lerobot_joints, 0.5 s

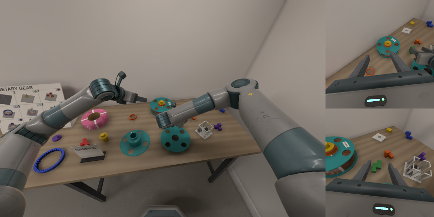R joints 89 13 -117 107 -137 103 138, 661 -128 58, 64 -47 -60, -60 -80 0, 65. L joints 62 43 -53 124 -133 78 43, 676 146 216, 69 -33 -65, -43 -90 0, 79. Torso joints 674. Base. Head 0 41. Camera 140 1 607, 75 0 -66, 0 -100 0
{"right_j1.pos": 89.3, "right_j2.pos": 13.1, "right_j3.pos": -117.4, "right_j4.pos": 107.3, "right_j5.pos": -136.5, "right_j6.pos": 103.1, "right_j7.pos": 137.8, "right_grip.pos": 51, "left_j1.pos": 62.0, "left_j2.pos": 43.4, "left_j3.pos": -53.5, "left_j4.pos": 124.3, "left_j5.pos": -133.3, "left_j6.pos": 77.9, "left_j7.pos": 42.8, "left_grip.pos": 62, "t1.pos": 673.9, "forward.pos": 0.0, "left.pos": 0.0, "turn_left.pos": 0.0, "pan.pos": 0.1, "tilt.pos": 41.3}

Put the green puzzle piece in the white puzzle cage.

{"right_j1.pos": 88.6, "right_j2.pos": 14.8, "right_j3.pos": -118.8, "right_j4.pos": 104.0, "right_j5.pos": -138.9, "right_j6.pos": 98.8, "right_j7.pos": 135.2, "right_grip.pos": 22, "left_j1.pos": 62.0, "left_j2.pos": 43.4, "left_j3.pos": -53.5, "left_j4.pos": 124.2, "left_j5.pos": -133.3, "left_j6.pos": 77.9, "left_j7.pos": 42.8, "left_grip.pos": 62, "t1.pos": 673.9, "forward.pos": 0.0, "left.pos": 0.0, "turn_left.pos": 0.0, "pan.pos": 0.0, "tilt.pos": 41.3}
